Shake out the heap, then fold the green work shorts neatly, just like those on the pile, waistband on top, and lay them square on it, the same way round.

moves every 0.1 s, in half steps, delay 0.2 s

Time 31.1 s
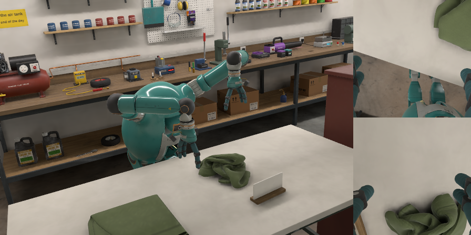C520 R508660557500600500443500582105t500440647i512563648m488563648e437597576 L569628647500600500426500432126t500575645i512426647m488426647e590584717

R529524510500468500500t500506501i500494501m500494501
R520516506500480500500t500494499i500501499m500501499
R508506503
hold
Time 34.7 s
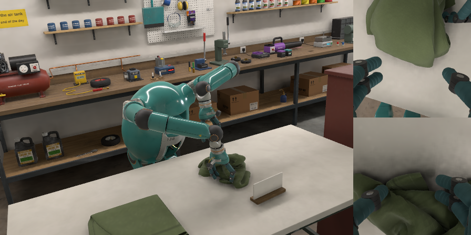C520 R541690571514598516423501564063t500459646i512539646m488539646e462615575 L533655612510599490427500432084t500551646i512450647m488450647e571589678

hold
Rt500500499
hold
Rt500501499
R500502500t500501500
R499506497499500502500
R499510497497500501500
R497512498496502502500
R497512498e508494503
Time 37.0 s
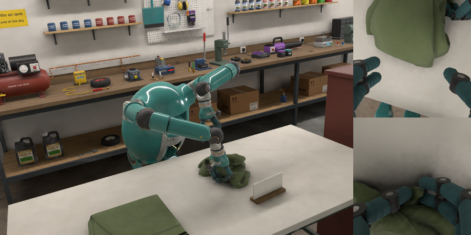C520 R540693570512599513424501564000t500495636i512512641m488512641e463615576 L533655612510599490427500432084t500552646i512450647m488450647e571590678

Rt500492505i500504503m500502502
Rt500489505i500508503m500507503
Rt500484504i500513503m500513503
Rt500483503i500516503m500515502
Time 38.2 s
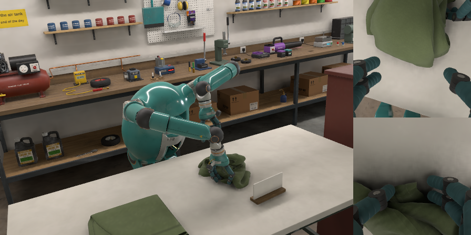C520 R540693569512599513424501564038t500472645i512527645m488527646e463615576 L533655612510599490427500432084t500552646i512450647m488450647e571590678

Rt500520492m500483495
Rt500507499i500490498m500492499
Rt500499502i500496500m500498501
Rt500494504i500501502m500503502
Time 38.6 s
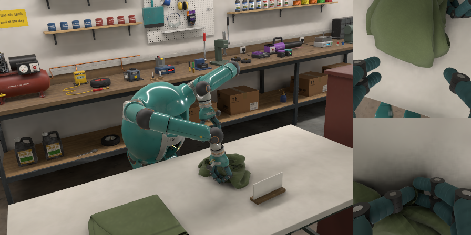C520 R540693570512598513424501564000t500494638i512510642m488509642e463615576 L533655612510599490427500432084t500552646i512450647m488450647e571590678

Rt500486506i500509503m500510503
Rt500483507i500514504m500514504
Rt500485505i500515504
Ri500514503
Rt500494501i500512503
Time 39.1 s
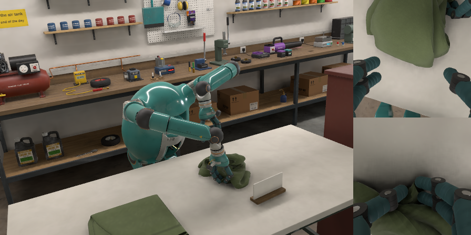C520 R541693569512598512424501564015t500483644i512514644m488517645e463615576 L533655612510599490427500432084t500552646i512450647m488450647e571590678

Ri500511502
Rt500502500i500504502m500499500
Rt500512496i500495499m500493498
Rt500521493i500487497m500486496
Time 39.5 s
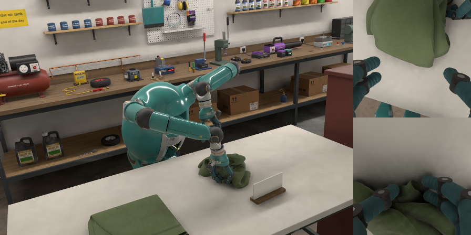C520 R541693569512598512424501564032t500473646i512522646m488523647e463615576 L533655612510599490427500432084t500552646i512450647m488450647e571590678

Rt500524490i500482495m500482494
Rt500514494i500487496m500488496
Rt500503500i500495499m500495499
Rt500498502i500500501m500499501
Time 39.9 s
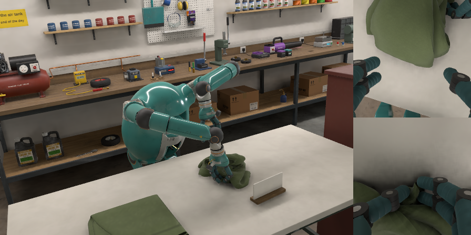C520 R540693569512599513424501565000t500495639i512509643m488510643e463615576 L533655612510599490427500432084t500552646i512450647m488450647e571590678

Rt500495504i500503502m500502502
Rt500490505i500507503m500506503
Rt500488504i500509503m500508502
Rt500490503i500510503m500507502
Rt500492502i500510503
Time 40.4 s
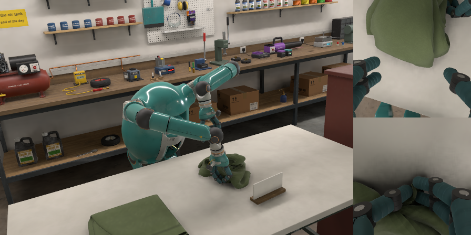C520 R540693569512598512424501564006t500488643i512510644m488513645e463615576 L533655612510599490427500432084t500552646i512450647m488450647e571590678

Rt500499501i500504502m500499500
Rt500508497i500497500m500493498
Rt500518493i500490497m500487495
Rt500521490i500486495m500484494
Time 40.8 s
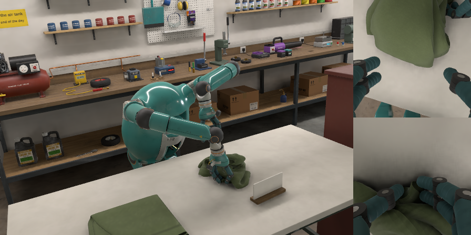C520 R541693569512598512424501564017t500481646i512514645m488517646e463615576 L533655612510599490427500432084t500552646i512450647m488450647e571590678

Rt500521489i500484493m500484493
Rt500513494i500490496m500489496
Rt500507498i500495499m500493498
Rt500503500i500497500m500495499
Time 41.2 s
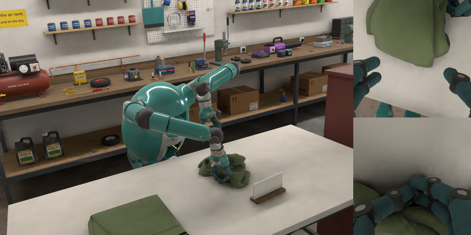C520 R540693570512598513424501564000t500495641i512506643m488508644e463615576 L533655612510599490427500432084t500552646i512450647m488450647e571590678

Rt500504499i500496499
Rt500505498i500495499m500494498
Rt500506497i500494498m500493497
Rt500507497m500492497
Rt500510495i500491496m500490496
Rt500511495m500489496
Rt500514493i500488495m500487494
Rt500516491i500487494m500485493
Rt500519489i500484492m500483491
Rt500521487i500483491m500481490
Ri500482491m500480490
Rt500521487
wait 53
R499496494503500499500 L496506495t500496500i500502500m500502500
R495492489507500497500 L491514489499498502500t500489500i500506500m500506500e491500492
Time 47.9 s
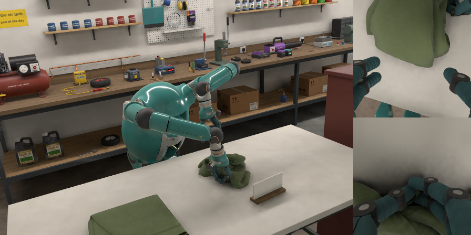C520 R540693570512598513424501564000t500496642i512504644m488507645e463615576 L533655612510599490427500432084t500552646i512450647m488450647e571590678

R491490484509500494500t500519488i500485492m500481491 L486518486501496503500t500496500i500502500m500502500
R490486483512500493500t500514493i500489495m500486494 L482518483501496503500t500488499i500509500m500509500
R490486483513500494500t500508496i500494497m500490496 L482524481501496503500t500502500i500502500m500502500
R491482482513500494500t500506497i500495498m500492497 L483524479498494503500t500499500i500505500m500505500
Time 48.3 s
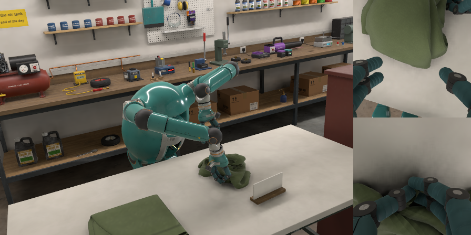C520 R539691567515597518424500564000t500496642i512503644m488507645e460616574 L530658609508599490428499430074t500545646i512453647m488453647e568591675

R488484482512498493500t500507497m500491497 L480526479498494503500t500503500i500501500m500501500
R488484482512498493500 L480526479499494504500i500500499m500500499
R489484481513500494500 L478528478499494504500t500495500i500503500m500503500
R490486483512500496500 L480526477t500497500
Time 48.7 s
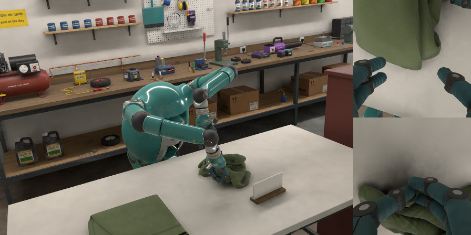C520 R537688564519594527423497564000t500496642i512504644m488507645e457618573 L526663605506599490431497428068t500543646i512458647m488458647e565595670

R490490486509500497500t500508496i500494497 L481526478499496502500t500492499i500507500m500507500
R493490488508500496500m500490496 L480524479501494503500t500498500i500503500m500503500
L482522481499494504500t500493500i500505500m500505500
L483520482t500500501i500501500m500501500
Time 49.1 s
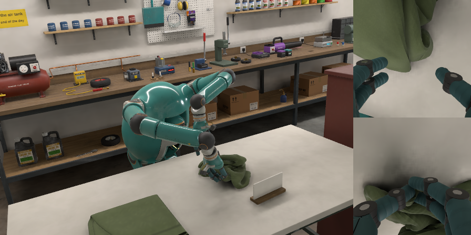C520 R535685560522591535423495564000t500496643i512504644m488507646e456620573 L522669600505599490434496425059t500538645i512462647m488462647e561599665

L487518487499496502500m500501500
L488516489t500502500
R500498500 L493508493499498502500
hold
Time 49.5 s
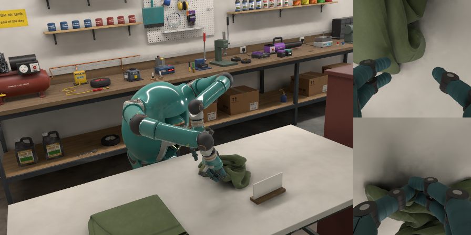C520 R535684560523591536423494563000t500496643i512504644m488507646e456620573 L518673596503599490437494423055t500537646i512464647m488464647e558602662

hold
hold
hold
hold
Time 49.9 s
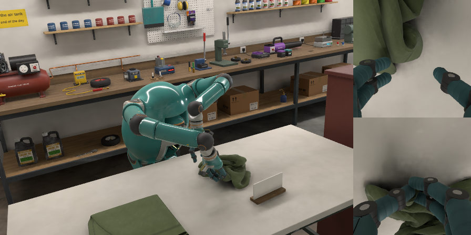C520 R535684560523591536423494563000t500496643i512504644m488507646e456620573 L518674596502599490437493422056t500537646i512464647m488464647e558602662

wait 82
L497508491509500494500
L492516480515500488500t500496500i500503500m500503500
L487520477519500486500t500498500i500502500m500502500
L488518478519498486500t500493499i500505499m500505499
R500500500 L488518478519498486500t500499500i500502500m500501500
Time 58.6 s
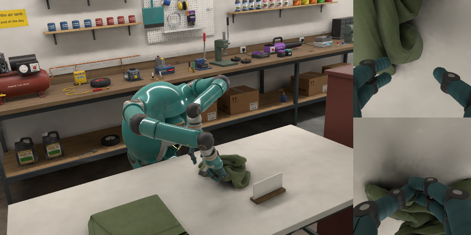C520 R535684560523591536423494563000t500496643i512504644m488507646e456620573 L517676593508600497437503422053t500536646i512465647m488465647e548606657

L489518481516500487500
L495520489510500492500
L501522498
L506526502
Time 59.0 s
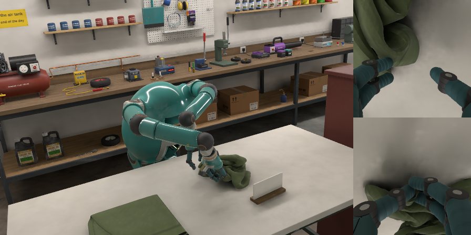C520 R535684560523591536423494563000t500496643i512504644m488507646e456620573 L514680589517598511439519424049t500533645i512467646m488467646e532615651

L505530503
L505530503
L505530503
L506528502
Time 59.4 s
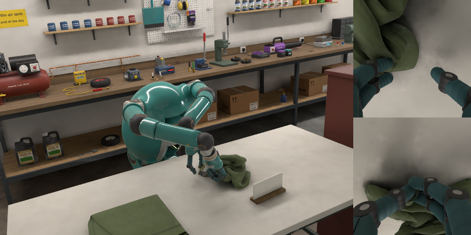C520 R535684560523591536423494563000t500496643i512504644m488507646e456620573 L515686590517598512439520423050t500534646i512467647m488467647e534617651

L505522503
L502512501
L502508501
hold
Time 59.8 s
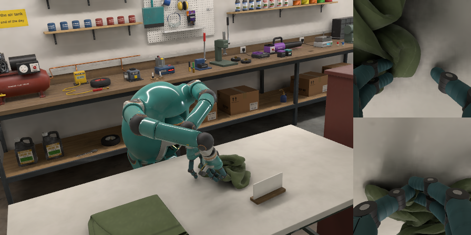C520 R535684560523591536423495563000t500496643i512504644m488507646e456620573 L516690590517598511439519423049t500534645i512467647m488467647e535619651

hold
hold
Lt500502501
hold
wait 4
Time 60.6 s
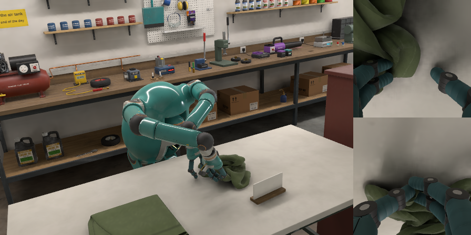C520 R535684560523591536423495563000t500496643i512504644m488507646e456620573 L516690590517598511439519423050t500534645i512467646m488467647e535619651

Lt500503501
hold
hold
hold
hold
Lt500503501
hold
hold
hold
Lt500504501
hold
hold
hold
Li500500501
hold
hold
hold
hold
Li500500499
hold
Lt500505500
hold
hold
Lt500504501
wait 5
Lt500504502i500500501
hold
hold
hold
Lt500505501
hold
Lt500502500i500503499m500502500
L502508501t500497499
L502506504500500500500t500491498i500507498m500507499
L504506505499500502500t500482495i500513497m500513497
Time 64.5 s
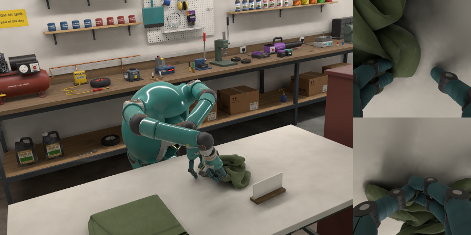C520 R535684560523591536423495563000t500496643i512504644m488507646e456620573 L516690590517598511439519423048t500534645i512468646m488468647e536619651

L505504503t500474492i500520495m500519495
L503502502499500502500t500478493i500518496m500517496
L503502502498500503500t500508504i500496503m500497503
L503502502498500503500
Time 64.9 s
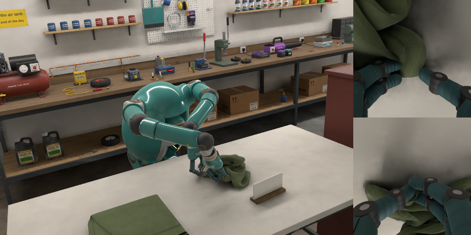C520 R535684560523591536423495563000t500496643i512504644m488507646e456620573 L517691591515598510438517423007t500509639i512485642m488484643e538618652

L503502502499500504500t500514506i500489505m500492504
L503502502499500504500t500504502i500494503
L503504502498500503500i500498501m500501500
L502504504498500503500t500497500i500504499m500504499
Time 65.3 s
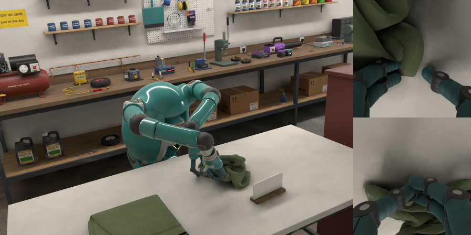C520 R535684560523591536423495563000t500496643i512504644m488507646e456620573 L518691591512599508438514423028t500522645i512476647m488477647e541618653

L504504505498500503500t500489497i500511497m500511497
L505506503498500503500t500481492i500516494m500516494
L503504502498500503500t500474487i500523491m500522491
L503504502t500477488i500521492m500520492
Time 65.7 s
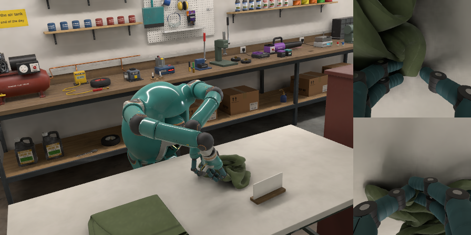C520 R535684560523591536423495563000t500496643i512504644m488507646e456620573 L518692592510599506438511423009t500512642i512485645m488486644e545617653

L503502502498500503500t500484492
L503502502498500503500i500517493m500514494
L503504502499500504500t500484492m500515494
L503504502499500504500t500483491i500517492
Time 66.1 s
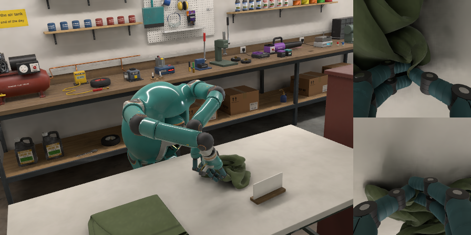C520 R535684560523591536423495563000t500496643i512504644m488507646e456620573 L519692592508600505437509423000t500505640i512490644m488493643e547617654

L503504502498500503500i500518492m500516493
L502504504498500503500t500482490
L504504505498500503500
Li500519492m500517492
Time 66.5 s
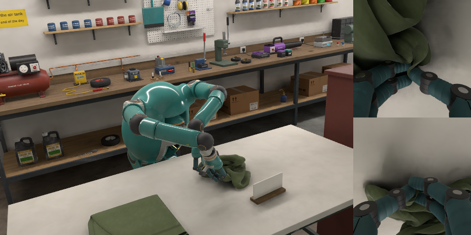C520 R535684560523591536423495563000t500496643i512504644m488507646e456620573 L519692593506600503437506422000t500505640i512491644m488493644e550616655

hold
Lt500481489
Li500519491
Lm500517491
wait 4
R491478492500502500500 L496484509496508502500
R481456485498506499500 L494460520492518504500
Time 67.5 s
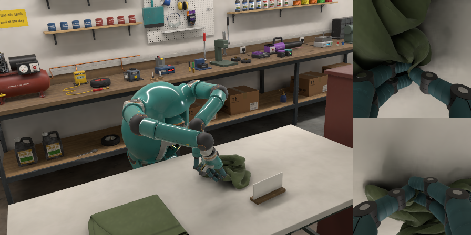C520 R535684560523591536423495563000t500496643i512504644m488507646e456620573 L519692593505600502437505422000t500505641i512491644m488493644e551616656

R476446486497506498500e468466498 L494446523489522505500e536450529
R475448488499506497500e471464500 L497446522489520505500i500520490
R476448489499506497500e471472500 L500446522491520506500
R477448492498506499500 L503446521491520506500m500517491
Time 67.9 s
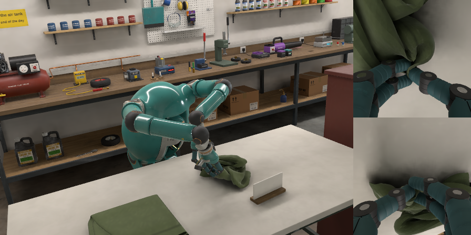C520 R530673557526591533426496567000t500496643i512504644m488507646e450614572 L518682598502600495427498432000t500504640i512490645m488494644e558607661

R479446496498506499500 L507444519489520505500t500482489
R479448498499506497500 L509444518491522503500
R480448501496508495500 L515444517489528498500
R479448505492510494500 L519444518489534495500
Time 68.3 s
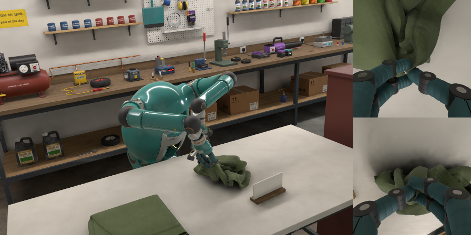C520 R525662556529591531429498570000t500496643i512504644m488507646e443609573 L520669602497599487417490445000t500503640i512491645m488494644e566600668

R476448510487510494500e451466508 L524444518488536492500
R474446514488510492500e443466513 L527444521488536492500
R472448517488510492500 L529444524488534492500i500520490
R469448518488510492500 L534444525488534492500
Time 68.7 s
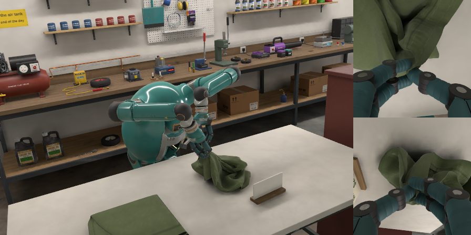C520 R520651557535591521435508575000t500496643i512504644m488507646e432602574 L525657606497598479405491470000t500503640i512491645m488494644e573594676

R469448520490510493500 L537442525488536492500t500482490
R468448522490510493500 L538444526488536492500
R469448525488510492500 L540442527488536492500m500517491
R469446525488510492500 L540442527488536492500t500482489m500518491e530488556
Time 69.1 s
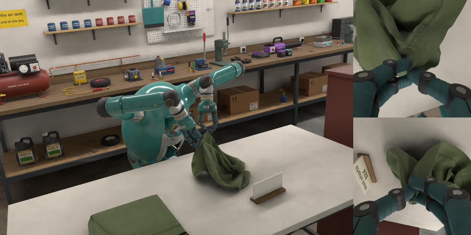C520 R514639562541590510441518579000t500496643i512504644m488507646e420599578 L533644611496595470400495497000t500503640i512491645m488494644e580591688

R469446525490510493500 L538442526488536492500i500521489e527488557
R471444526490510493500 L539440524487536491500
R472444527488510492500 L539440524488536492500
R476448525490508493500 L536444522488532492500
